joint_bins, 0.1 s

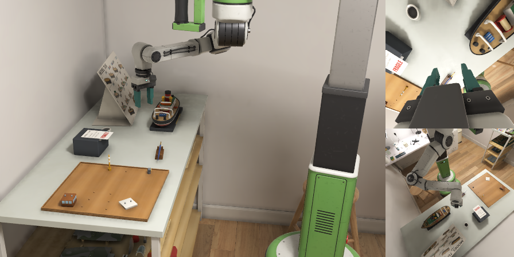R joints 71 73 -105 128 67 -89 86, 732 -85 1013, 0 0 -100, -44 -90 0, 55. Torso joints 575. Base. Camera -148 1606 1692, 33 -86 -39, -93 -37 2

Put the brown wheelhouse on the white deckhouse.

118 126 128 131 127 126 134 149 128 128 128 128
